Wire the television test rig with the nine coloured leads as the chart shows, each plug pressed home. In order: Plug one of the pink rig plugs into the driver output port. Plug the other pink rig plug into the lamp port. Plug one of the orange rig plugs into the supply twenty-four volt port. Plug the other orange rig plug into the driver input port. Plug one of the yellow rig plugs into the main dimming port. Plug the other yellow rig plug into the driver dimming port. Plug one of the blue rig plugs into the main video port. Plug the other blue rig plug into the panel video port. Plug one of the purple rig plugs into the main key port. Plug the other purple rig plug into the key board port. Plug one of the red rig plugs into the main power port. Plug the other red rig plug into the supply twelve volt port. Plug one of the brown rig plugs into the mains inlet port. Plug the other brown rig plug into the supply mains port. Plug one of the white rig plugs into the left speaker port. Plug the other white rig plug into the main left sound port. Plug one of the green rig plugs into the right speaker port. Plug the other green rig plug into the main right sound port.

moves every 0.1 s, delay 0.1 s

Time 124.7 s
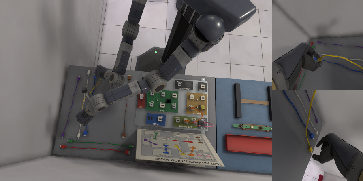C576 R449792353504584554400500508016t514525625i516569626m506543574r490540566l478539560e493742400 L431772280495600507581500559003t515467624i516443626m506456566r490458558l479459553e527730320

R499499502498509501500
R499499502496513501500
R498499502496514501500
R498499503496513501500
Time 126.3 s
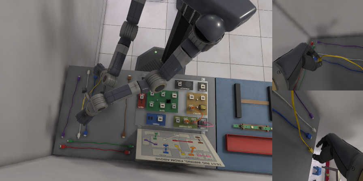C576 R448792354517588544407500536016t514525625i516569626m506543574r490540566l478539560e491737396 L431772280495600507581500559003t515467624i516443626m506456566r490458558l479459553e527730320

R500508500500502500500t501506500i500495500
R500517500500503500500t501507500i500494500
R500517500500503500500t501507500i500494500
R500512501499503500500t500505500i500494500
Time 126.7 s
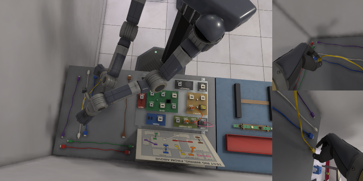C576 R448796354518588544408500539010t515529625i516565626m506543574r490540566l478539560e491736394 L431772280495600507581500559003t515467624i516443626m506456566r490458558l479459553e527730320

R501505501499502500500t499505500i500494500
R501501502t499505500i500493500
Rt500506499i501492499
R501501502500500500500t501505498i501492497m500500499r500500499
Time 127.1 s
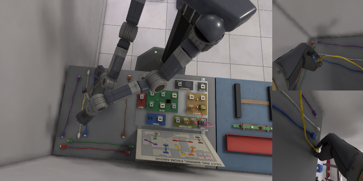C576 R448799353519588543409500541003t515534625i515561627m506543574r490540566l478539560e491733392 L431772280495600507581500559003t515467624i516443626m506456566r490458558l479459553e527730320

Rt501510496i502487495m500500497r500500497l501500497
R502500502t502515494i503483493
R502493500i503484494m500500497r500500497 L505495502502500501500
R501484497m500500497r500500497l501500497 L510489503505500503500
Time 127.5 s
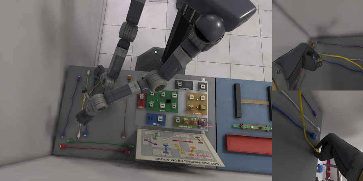C576 R448799353519588543409500541001t515535624i516559626m506544572r490540564l479539557e491733392 L430772280495600507581500559003t515467624i516443626m506456566r490458558l479459553e527730320

R500472492499501501500t501510497i502489496m500500497 L518481505508499506500
R499464490498501502500t501506499i501493498m500500497r500500497 L525475507511499508500
R497467491496503504500m500500497r500500497l500500498 L528472508513500509500
R495475494493505506500t501508498i501492498m500500497r500501498l500501498 L528471508513500509500t501491497i501508497m500500499r499499499
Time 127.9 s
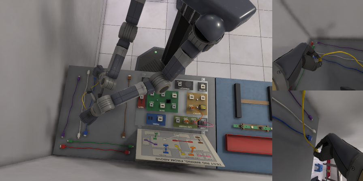C576 R447788350518589541409499542002t515534624i516559626m506544569r490540561l479539555e490732391 L437765282486597518580501559003t515467624i516442626m506456566r490458558l479459553e534736320

R494482496490506508500t501508498i501493498m500500497r500501498 L528471509513500509500t502489497i502510497m500500498l500499499
R493487497489507510500m500501498l500501499 L528472509514500509500t502488496i502511496
R493488497489508511500r499501499 L527473509514500509500t502487496i502513496m500499498r500499499l500499499
R493489496489508511500 L525474508513500508500t501486495i502514495l500500499
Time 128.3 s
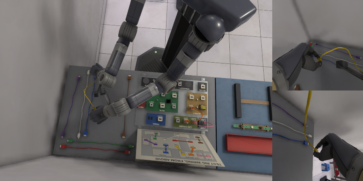C576 R444780346510596527414495551002t515534625i516559626m506544565r490541558l479540553e490734393 L449752286472589536580501560002t516466624i516442626m506456564r490457557l478458552e542743322

R493489496488507511500 L520480506510500506500
R493489497488507510500 L513487504506500504500r500500499
R493489497489507510500 L506494504t501489497i502512496
R493489496489508511500 L501497502501501500500t501493498i501508497
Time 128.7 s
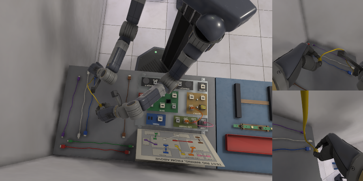C576 R441775343496600508421492561002t515534625i516559626m506545565r490541558l479541552e491737396 L457743289463580548580500561002t516466624i516442626m506455563r490457556l478458551e546746323

R494489496488508511500 Lt501495499i501507498r500500501
R494489496488507510500 Lt501494498i501506498m500501501l501500501
R494489496488507510500 Lm500501502r500501501
R493489496488507511500 L501499502r500501501
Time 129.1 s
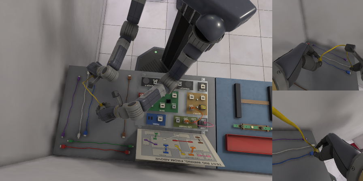C576 R437770340481598492431492572002t515534625i516559626m506545565r490541558l479541552e492739397 L457742289463579549580500560003t516467624i516442626m507455563r490457557l478458551e546745323

R493489496489507511500
R494490495489508511500
R494490496489508510500
R494491496489507509500
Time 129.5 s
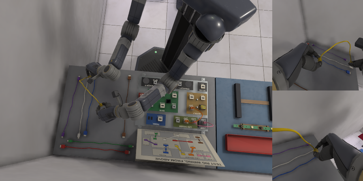C576 R433766337463590478441495580002t515534625i516559626m506545565r490542558l479541552e493740398 L458742289463579549580500560003t516467624i516442626m507456565r490458557l479458552e546745323

R495493497491505508500
R497495499495503505500
R499497501497501503500
R500499501499500501500t502508498
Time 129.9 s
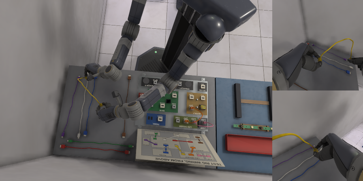C576 R430762335452582470447500585002t515534625i516559626m506545565r490542558l479541552e493740398 L458742289463579549580500560003t516467624i516442626m507456565r490458557l479458552e546745323

hold
hold
R501499502
B499500505
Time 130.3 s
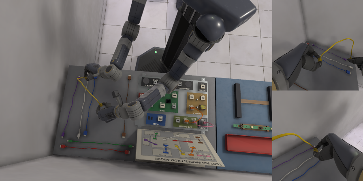C576 R430762334451582470447500585002t516534625i516559626m506545565r490542558l479541552e493741398 L458742289463579549580500560003t516467624i516442626m507456565r490458557l479458552e546745323

B498501514
B496502524
B494503533
B492503543
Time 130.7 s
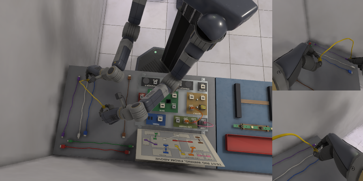C576 R434762330452582468444500583002t516534625i516559626m506545565r490542558l479541552e495741396 L463742286462579547578500563003t516467624i516442626m507456565r490458557l479458552e551745323

B491504551
B490504558
B489505564
B488505569
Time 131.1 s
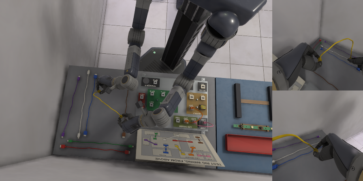C576 R453762312458582461432500573002t516534625i516559626m506545565r490542558l479541552e503741387 L488742273455579541567500574003t516467624i516442626m507456565r490458557l479458552e569745323

B487505573
B486505576
B486505578
B486505578
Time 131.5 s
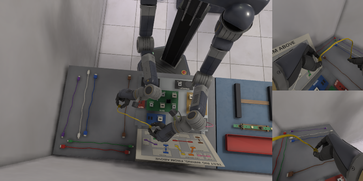C576 R484762292467582453417500556002t516534625i516559626m506545565r490542558l479541552e516741376 L527743262447579530549500587003t516467624i516442626m507456565r490458558l479458552e595745329

B487506577
B487506575
B487505572
Lt499494499i501507498l500501501 B488504567
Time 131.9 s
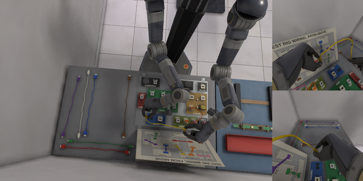C576 R521762279480582446406500535002t516534625i516559626m506545565r490542558l479541552e532741368 L571742260441579516527500596003t516467624i516442626m507456565r490458558l479458552e620745341

B490504560
B491504553
B492504546
B493503538
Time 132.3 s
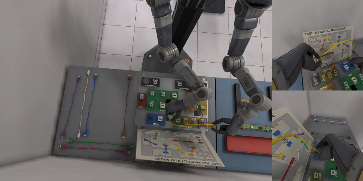C576 R552762276490582443401500517002t516534625i516559626m506545565r490542558l479541552e546741365 L604742266439579505508500600003t515467624i516442626m507456565r490458558l478459553e637745355

B495502529
B497501519
Lt502494498 B499501509
hold
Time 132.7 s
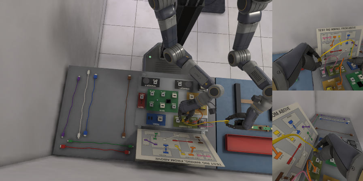C576 R568762276495582442400500507002t516534625i516559626m506545565r490542558l479541552e553741364 L621742271439579499498500600003t514467624i516442626m507456565r490458558l478459553e645745363

hold
hold
hold
R499507503497500501500 L491498501
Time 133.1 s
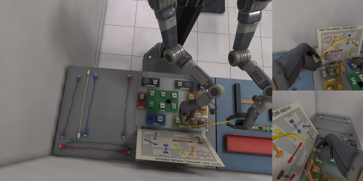C576 R568762275496582443400500507002t516534625i516559626m506545565r490542558l479541552e553741364 L621743271439579499498500600003t516467624i516442626m507456565r490458558l478459553e645745363

R499518504494501502500t502509497i501490497r500501500 L482497499t500492497i501509497
R499530505492502503500t502510497m500500499r500501499l500501499 L478497497t500491497m500500499r500499499l500499499
R499538505491502504500 L479497497
R499538504493501503500m500500498r500501498 L487498499t501491498m500499498l500499499
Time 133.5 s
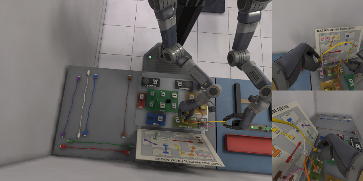C576 R568770276493577437400498509002t516535624i516559626m506545565r490542558l478541552e552744367 L615742270439579499498500600003t515467624i516442626m507456565r490458558l478459553e644745362

R499532502t501510497 Lr500500499
R499523502t501512497i502488496
R500515502500500500500t501511497i502489496
Rt500509497
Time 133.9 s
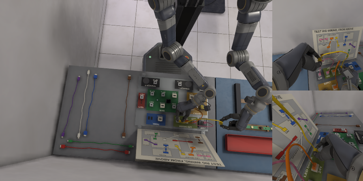C576 R568784277490572432401495510002t517535624i516559626m506545563r490543556l478542551e552745369 L612741270439579499498500600003t515467624i516442626m507455563r490457556l478458552e643745361

R499501501i501490497
Rt500510497
Rt501510497
hold
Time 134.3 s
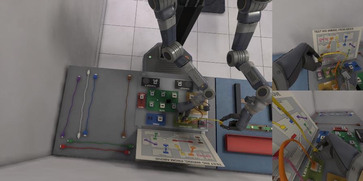C576 R568786277490572432401495510002t516535624i516559626m506545563r490543556l478542551e552745369 L612741270439579499498500600003t515467624i516442626m507455563r490457556l478458551e643745361

R498501501501498501500
R496504502501496502500
R496505502500497502500
R498504501
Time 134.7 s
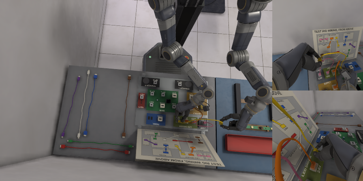C576 R568787277491573432400494507002t516535624i516559626m506545563r490543556l478542551e551746370 L612741270439579499498500600003t515467624i516442626m507455563r490457556l478458551e643745361

R500503501
R503501501
R503501501
R502501501t500512497i502488496
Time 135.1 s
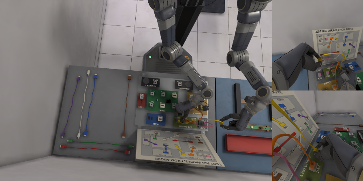C576 R568789277490573432400493506002t516535624i516559626m506545563r490543556l478542551e552746370 L612741270439579499498500600003t515467624i516442626m507455563r490457556l478458551e643745361

R499501501t500511497
R496502501t501512496i502486495
Rt501514495i502485494
Rt501517494i503483494
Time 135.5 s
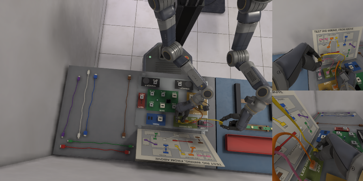C576 R568789277491573432400493506002t516535625i516558626m506545563r490543556l478542551e552746370 L612741270439579499498500600003t515467624i516442626m507455563r490457556l478458551e643745361

R499501501t500519493i503482493
Rt501521492i504480492
hold
hold
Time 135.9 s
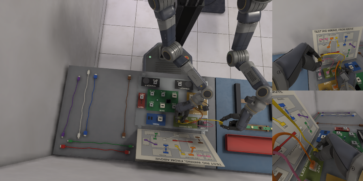C576 R568789277491573432400493506001t517535624i517558626m506545563r490543556l478542551e552746370 L612741270439579499498500600003t515467624i516442626m507455563r490457556l478458551e643745361

Rt501519493i500479491
R498500501
Rt502517494i496481492
R499499501503500499500t508510497i490489495l500500499
